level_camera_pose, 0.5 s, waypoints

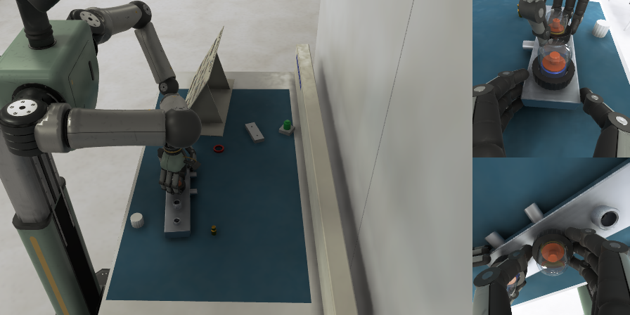R -212 1132 1166, 0 100 -1, -41 -1 -91, 52, tips 0 -34 145, 23 28 146, 0 36 147, -23 29 146. L -223 1160 1280, 9 50 -86, -100 1 -10, 76, tips 0 48 145, 23 -38 147, 0 -46 147, -23 -46 147. Base. Camera 2095, -1 66 75, 100 1 0
R447783541500600499459499409052t500500500i500500500m500500500r500500500 L444790570509550414400501490076t500500500i500500500m500500500r500500500 B500500500

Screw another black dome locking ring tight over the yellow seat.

R447783541500600500400500495037t500510498i500498499m500489499r500497499 L444790570509551414400501490061t500496500m500507500r500507500
